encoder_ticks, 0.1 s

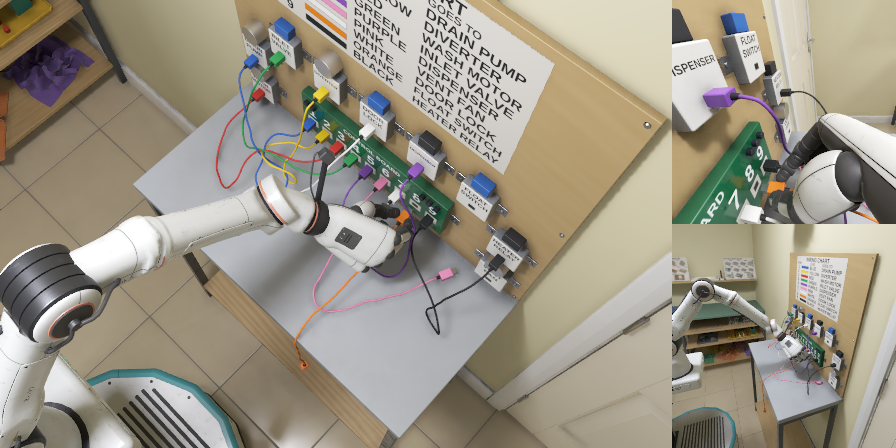R joints 4 34 97 106 -41 3, 816 -173 121, 70 -1 -71, -3 -100 -2, 2, tips 20 51 177, 22 85 179, 9 64 89, -15 61 79, -31 60 72. Torso joints 493. Base. Camera 362 -459 1368, 27 27 -92, 69 -72 -1
2091,2432,3154,3255,1586,2078,2,20,51,177,22,85,179,9,64,89,-15,61,79,-31,60,72,493,0,0,2048

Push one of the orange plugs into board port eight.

2091,2432,3153,3255,1586,2077,0,22,62,174,24,73,176,9,64,88,-15,62,79,-30,59,72,493,0,0,2048
